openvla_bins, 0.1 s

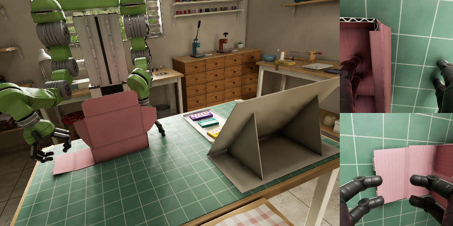R -415 154 729, 34 80 50, 84 -50 22, 39, tips 18 -27 131, 18 28 130, -18 28 130, -18 -28 131. L -103 104 853, 7 91 40, 91 -22 35, 126, tips 19 74 146, 18 -69 149, -18 -73 147, -18 74 147. Base. Camera 453, -9 -91 -41

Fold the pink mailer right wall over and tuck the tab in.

128 128 128 128 128 128 80 128 128 128 128 128 128 128 128 128 128 128 128 128 128 129 128 128 128 254 128 128 128 128 124 127 128 126 128 128 128 128 128 128 128
